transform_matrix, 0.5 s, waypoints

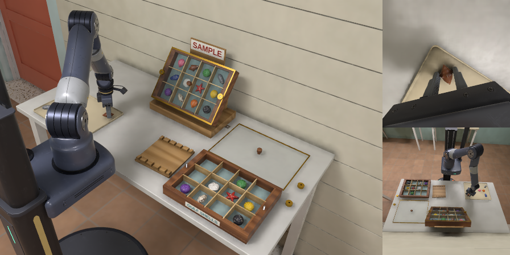R 450 277 821, 0 1 -100, -65 -76 -1, 34. Base. Camera -460 -880 1840, 64 47 -61, 61 -79 3
matrix: 0.761 -0.649 -0.001 0.450 -0.649 -0.761 0.011 0.277 -0.008 -0.008 -1.000 0.821; gripper: 0.034
base: 0.000 0.000 0.000

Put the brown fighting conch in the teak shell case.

matrix: 0.772 -0.636 -0.001 0.450 -0.636 -0.772 0.011 0.256 -0.007 -0.008 -1.000 0.882; gripper: 0.030
